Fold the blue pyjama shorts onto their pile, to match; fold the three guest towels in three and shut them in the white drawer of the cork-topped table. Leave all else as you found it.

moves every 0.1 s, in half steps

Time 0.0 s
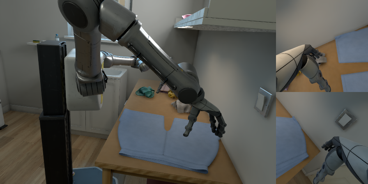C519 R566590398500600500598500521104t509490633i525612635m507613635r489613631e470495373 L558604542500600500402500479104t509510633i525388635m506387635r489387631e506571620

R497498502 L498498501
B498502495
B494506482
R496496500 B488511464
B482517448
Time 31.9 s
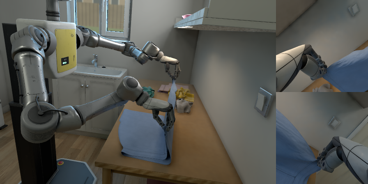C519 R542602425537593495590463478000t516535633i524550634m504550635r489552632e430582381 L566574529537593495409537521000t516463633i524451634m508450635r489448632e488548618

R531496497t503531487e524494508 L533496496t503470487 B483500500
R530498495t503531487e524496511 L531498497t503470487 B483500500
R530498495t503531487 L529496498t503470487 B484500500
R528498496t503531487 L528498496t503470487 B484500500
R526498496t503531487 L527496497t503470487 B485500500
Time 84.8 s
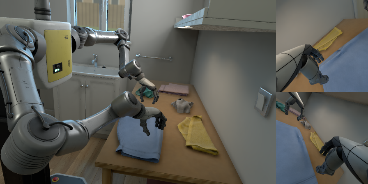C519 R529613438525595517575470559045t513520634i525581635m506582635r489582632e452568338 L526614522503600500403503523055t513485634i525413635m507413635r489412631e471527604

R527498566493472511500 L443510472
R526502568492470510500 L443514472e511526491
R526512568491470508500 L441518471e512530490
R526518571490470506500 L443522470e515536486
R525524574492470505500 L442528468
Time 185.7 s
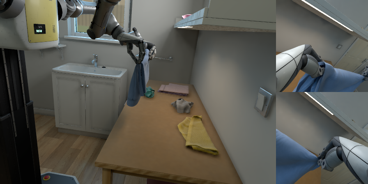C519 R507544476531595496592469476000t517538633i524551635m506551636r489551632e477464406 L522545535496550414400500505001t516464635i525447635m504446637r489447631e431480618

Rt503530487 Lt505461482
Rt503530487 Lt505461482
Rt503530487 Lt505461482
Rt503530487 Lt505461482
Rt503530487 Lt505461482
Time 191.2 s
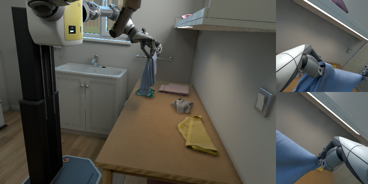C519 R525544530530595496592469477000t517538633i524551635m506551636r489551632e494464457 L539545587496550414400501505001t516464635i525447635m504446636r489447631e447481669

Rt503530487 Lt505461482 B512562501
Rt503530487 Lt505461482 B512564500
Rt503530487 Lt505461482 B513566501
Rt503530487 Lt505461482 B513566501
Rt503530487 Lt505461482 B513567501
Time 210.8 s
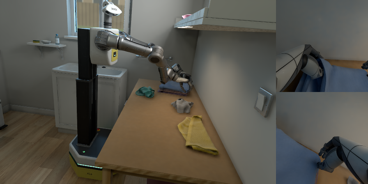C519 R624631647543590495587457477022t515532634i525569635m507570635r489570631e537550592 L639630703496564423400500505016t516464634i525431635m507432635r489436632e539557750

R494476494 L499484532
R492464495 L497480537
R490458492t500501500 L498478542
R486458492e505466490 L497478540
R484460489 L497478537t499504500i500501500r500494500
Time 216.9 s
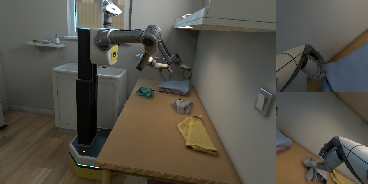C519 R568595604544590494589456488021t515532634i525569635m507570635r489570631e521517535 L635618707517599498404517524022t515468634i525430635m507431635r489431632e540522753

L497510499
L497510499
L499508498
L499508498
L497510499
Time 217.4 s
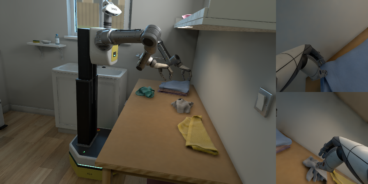C519 R568595604544590494589456488021t515532634i525569635m507570635r489570631e521517535 L635621707517599498404517524022t515468634i525430635m507431635r489431632e541525753

L497510499501500497500
L497510499
L498510501
L497510499
L499508498
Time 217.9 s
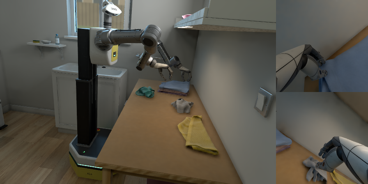C519 R568595604544590494589456488021t515532634i525569635m507570635r489570631e521517535 L635624707518598498404518524022t515468634i525430635m507431635r489431632e541529753

L499508498
L497510499
L497510499
L497510499
L499508498
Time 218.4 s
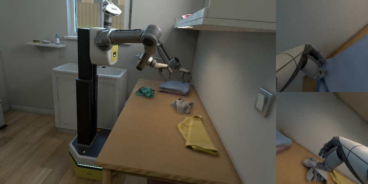C519 R568595604544590494589456488021t515532634i525569635m507570635r489570631e521517535 L635627707518598498405518524022t515468634i525430635m507431635r489431632e541532753

L497510499
L497510499
L498510501
L500508500
L497510499
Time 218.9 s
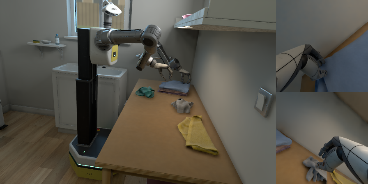C519 R568595604544590494589456488021t515532634i525569635m507570635r489570631e521517535 L636630707518598498405518524022t515468634i525430635m507431635r489431632e541535753

L496510498
L497510499
hold
Lm500499500
L499498498
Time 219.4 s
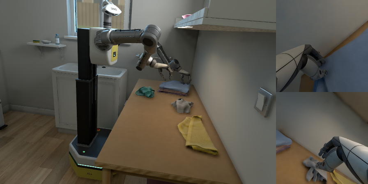C519 R568595604544590494589456488021t515532634i525569635m507570635r489570631e521517535 L636631707518598498405518524021t516468634i525430635m507431635r489431632e541537753

Li500501500
Li500501501
L497500499m500499501
hold
hold
L497488499i501500500
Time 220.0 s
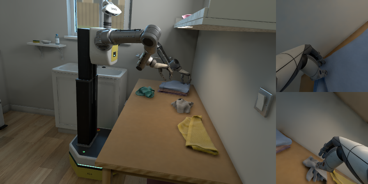C519 R568595604544590494589456488021t515532634i525569635m507570635r489570631e521517535 L636631707518598498405518524021t515468634i525431636m507430636r489431632e541536753

L497472499
L494454499
L491442501i500500499
L488434500m500500499
L486436500498498501500
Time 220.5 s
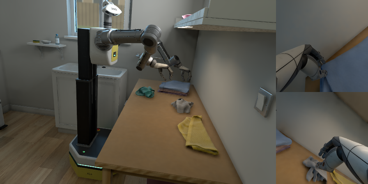C519 R568595604544590494589456488021t515532634i525569635m507570635r489570631e521517535 L635620707518598498405518524022t515468634i525431635m507430636r489431632e540526755

L484438501
L481440500501500502500
L475440502e490440499
L469442500e487442501
L466442502500500500500e480454513
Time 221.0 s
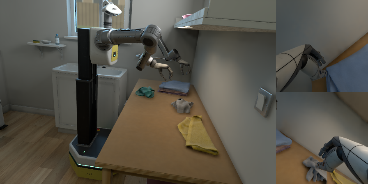C519 R568595604544590494589456488021t515532634i525569635m507570635r489570631e521517535 L629605707517598498404518523022t515468634i525431635m507430635r489431632e536511757

L463446502e475466520
L468454501e478478521
L475468502e485488514
L486482500e494496506
hold
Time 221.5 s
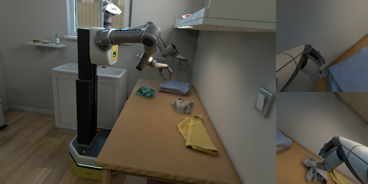C519 R568595604544590494589456488021t515532634i525569635m507570635r489570631e521517535 L623596708518598498404518523022t515468634i525431635m507430635r489431632e530505763

hold
hold
hold
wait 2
L498498501
hold
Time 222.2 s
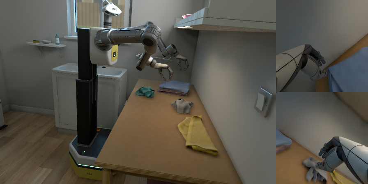C519 R568595604544590494589456488021t515532634i525569635m507570635r489570631e521517535 L623596708517598498404517523022t515468634i525431635m507430635r489431632e530505763

hold
hold
B497500500
B490500500
B478500499
B465500499
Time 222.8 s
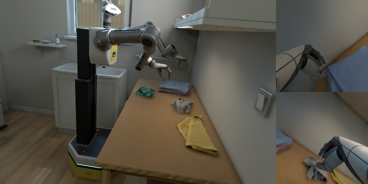C519 R565596605543590494589457488021t515532634i525569635m507570635r489570631e517517535 L620597708517599498404517523022t515468634i525431635m507430635r489431632e526505764

B454500499
B446500499
L494496499 B439500499
B433501499
B430501499
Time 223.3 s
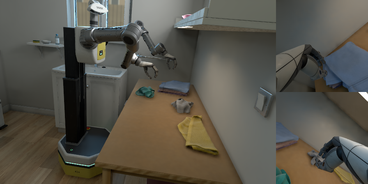C519 R536595608543590494589456487021t515532634i525569635m507570635r489570631e489517538 L591596711517598498404517524022t515468634i525431635m507430635r489431632e498505767

B430500498
B432500498
B435500499
B441500499
B450500499
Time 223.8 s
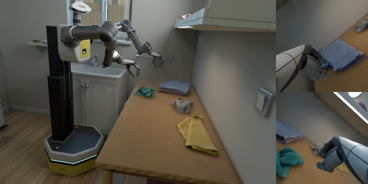C519 R502595612544590494589456487021t515532634i525569635m507570635r489570631e455517542 L557595715517598498405518524022t515468634i525431635m507430635r489431632e465505771

B459501499
B470500499
B482500500
hold
hold
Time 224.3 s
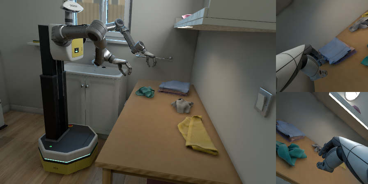C519 R488595614544590494589456487021t515532634i525569635m507570635r489570631e441517544 L544595717518598498405518524022t515468634i525431635m507430635r489431632e452505772

hold
hold
hold
hold
hold
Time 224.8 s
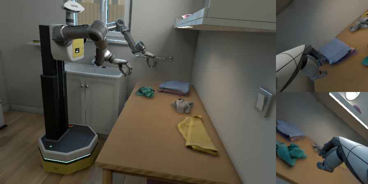C519 R489595614544590494589456487021t515532634i525569635m507570635r489570631e441517544 L545595717517598498405518524022t515468634i525431635m507430635r489431632e452505773

hold
R490512504501500497500t500499500i500501500m500501500r500501500
R477524512499500494500t499496500i500504500m500504500r500504500
R466542521499500491500
R460554527498500489500
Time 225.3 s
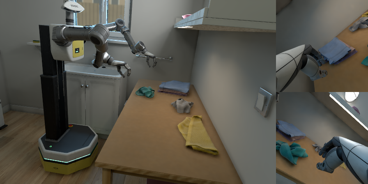C519 R485600616547588493587453487028t515529634i525573635m507573635r489573631e444523547 L545596717517598498405517524022t515468634i525431635m507430635r489431632e452505773

R460562527497500488500e518608524 L497496499
R465564527499498487500e506620520
R468566525499498487500e491628513
R473564524499500487500e482626509
R478564521499500487500e472622508
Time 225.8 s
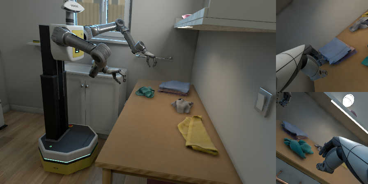C519 R478616623556583492582443488029t515528634i525573635m507574636r489574631e445553552 L545595717517598497405517524022t515468634i525431635m507430635r489431632e452505773

R482566521499500487500e465614508
R488566519499500487500e459606507
R493566519500498488500e453600508
R497568518499498491500e449592506
R502568515500500493500e449584509
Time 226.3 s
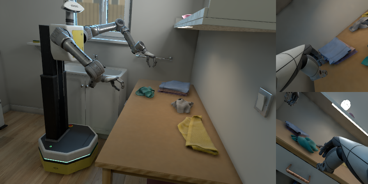C519 R476633628564576491576435490029t515528634i525573635m507574636r489574631e434581555 L545596717517598497405517524022t515468634i525431635m507430635r489431632e452505773

R508570516500500493500e455574514
R512572516500498493500e470556524
R514570515499498494500e484540531
R517568513499500494500e491530534
R520566509501500494500e492528533
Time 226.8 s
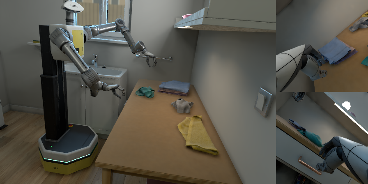C519 R479651632568572490572431490029t515528634i525573635m507574636r489574631e427595562 L545596717517598498405517524022t515468634i525431635m507430635r489431632e452505773

R524562504501500494500e495524529
R531556497e497518525
R539550494e500510523
R536538494
R526528493
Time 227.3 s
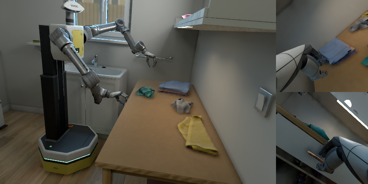C519 R488666632570571490570429490029t515528634i525573635m507574636r489574631e426600568 L545596717517598498405517524022t515468634i525431635m507430635r489431632e452505773

R514512496
R503502498
hold
hold
Rt501503500i500499500m500499500r500498500
Rt501507500i500495500m500496500r500495500
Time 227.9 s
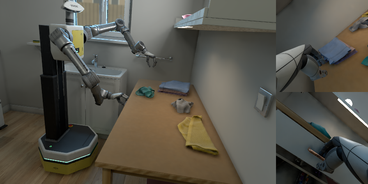C519 R490667632570571490570429490026t515530634i525573635m507571635r489573631e426600569 L545596717517598497405517524022t515468634i525431635m507430635r489431632e452505772

Rr500495500
Rt501505500i500495500m500496500r500495500
Rt501504500i500495500m500496500r500495500
Rt501504500i500495500m500496500r500495500
Rt501504500i500495500m500495500r500494500
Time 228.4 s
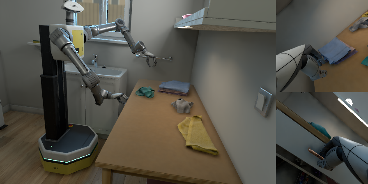C519 R490667632570571490570429490010t516538634i525564635m507564635r489564632e426600569 L545596717517598497405517524022t515468634i525431635m507430635r489431632e452505773

Rt501504500i500495500m500495500r500494500
Rt501504500i500495500m500495500r500494500
Rt501504500i500495500m500495500r500494500
Rt500499500i500494500m500495500
Rt500503499i500498499m500500499r500496500
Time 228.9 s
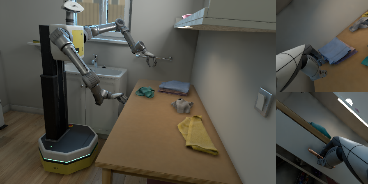C519 R490667632570571490570429490000t517541635i525557636m507556635r489556632e426600569 L545596717517598497405517524022t515468634i525431635m507430635r489431632e452505773

Rt502516494i498493496m500498498r500496498
Rt503528488i497488493m499495497r500495498
Rt504532484i497485492m499493496r500494497
Rt503529485i497486493m500495497
Rt503528486
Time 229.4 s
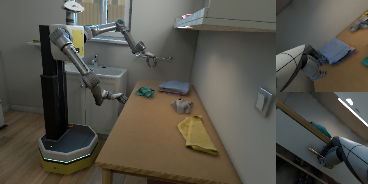C519 R490668632570571490570429490000t518546633i523555634m506553632r489554631e426600569 L545596717517598498405517524022t515468634i525431635m507430635r489431632e452505773

Rt502528487
Rt502528486i499485493
Rt502528486
Rt502529486
Rt502529486
Rt502529486
Rt502529486
Rt502529486
Rt502529486
Rt502529486
Rt503530485
R488492500t503530485
R480492503t503530485
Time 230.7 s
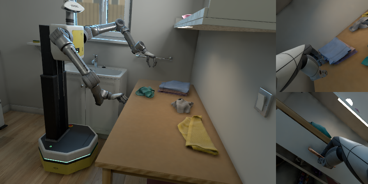C519 R490668632570571490570429490000t518545633i519555634m506553632r488554631e426600569 L545596717517598498405517524022t515468634i525431635m507430635r489431632e452505773

R467492504t503530485
R454492505t503529485
R445492506t503529486
R443492507t503529486
R446492508t503529486
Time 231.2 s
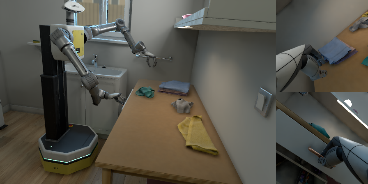C519 R483668633570571490570429490000t518546633i519556634m506554633r488555632e423602568 L545596717517598497405517524022t515468634i525431635m507430635r489431632e452505773

R446492508t503529485
R446492508t503529485
R445490506t503529485
R446490508t503529485
R445490506t503529485 L494496499
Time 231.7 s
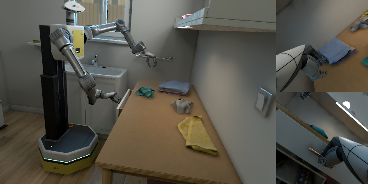C519 R474668634570571490570429490000t518546633i519556634m506555633r488555632e419606567 L545596717517598497405517524022t515468634i525431635m507430635r489431632e452505773

R445490506t503529485
R445490506t503529485
R446490508t503529485
R446490508t503529485
R445490506t503529485
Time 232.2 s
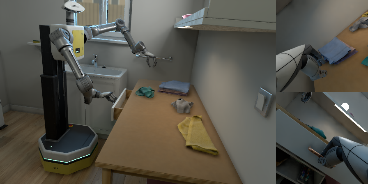C519 R464668635570571490570429490000t518546633i519556634m506555633r488555632e414609567 L545596717517598497405517524022t515468634i525431635m507430635r489431632e452505773

R443490507t503529485
R445490506t503529485
R446490508t503529485
R445490506t503529485
R445490506t503529485
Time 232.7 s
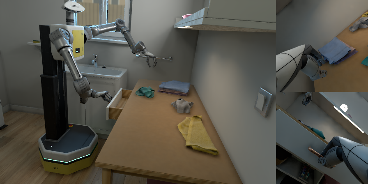C519 R454668637570571490570429490000t518546633i519556634m506555633r488555632e409612567 L545596717517598497405517524022t515468634i525431635m507430635r489431632e452505773

R443490507t503529485
R445490506t503529485
R446490508t503529485
R446490508t503529485
R443490507t503529485
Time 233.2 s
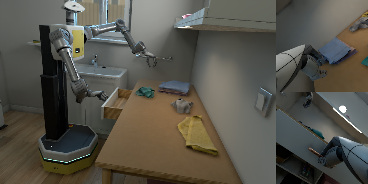C519 R445668638570571490570429490000t518546633i519556634m506555633r488555632e404616568 L545596717517598498405517524022t515468634i525431635m507430635r489431632e452505773

R445490506t503529485
R452490506t503529485
R461490506501500497500t503529485
R472490504t503529485
Rt503529485
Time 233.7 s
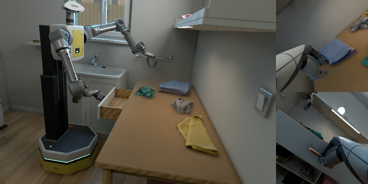C519 R438668639571570490569429491000t518546633i519556634m506555633r488555632e400618569 L545596717517598498405517524022t515468634i525431635m507430635r489431632e452505773

Rt503529485
Rt503529485
Rt503529485
Rt503529485
Rt503529485 B498500500
Rt503529485 B496500500
R482490502t503529485 B494500500
Rt503529485 B493500500
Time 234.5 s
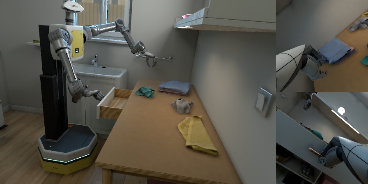C519 R436668639571570490569429491000t518546633i519556634m506555633r488555632e399618569 L543596717517598498405517524022t515468634i525431635m507430635r489431632e451505773

Rt503529485 B492500500
Rt503529485 B491500500
Rt503529485 B490500500
Rt503529485 B488500500
Rt503529485 B487500500
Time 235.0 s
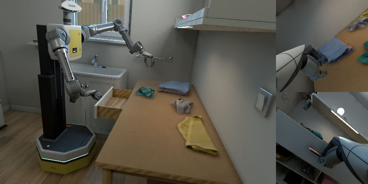C519 R431668640571570490569429491000t518546633i519556634m506555633r488555632e394618570 L538596718517598498405517524022t515468634i525431635m507430635r489431632e446505774

Rt503529485 B486500500
Rt503529485 B485500500
Rt503529485 B484500499
Rt503529485 B483500499
Rt503529485 B483500500
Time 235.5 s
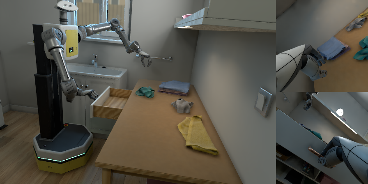C519 R423668641571570490569429490000t518546633i519556634m506555633r488555632e386618571 L530596719517598497405517525022t515468634i525431635m507430635r489431632e438505774

Rt503529485 B483500500
Rt503529485 B483500500
Rt503529485 B482500500
Rt503529485 B482500500
Rt503529485 B482500500
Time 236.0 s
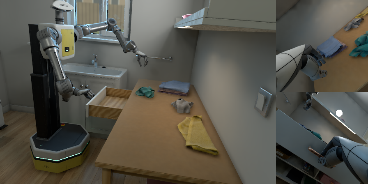C519 R414668642571570490569429490000t518546633i519556634m506555633r488555632e377618572 L522596720517598497405517525022t515468634i525431635m507430635r489431632e429505776

Rt503529485 B482500500
Rt503529485 B483500500
Rt503529485 B483500499
R493498500t503528486m499493497 B503500500
R484496501t503526486i503479491
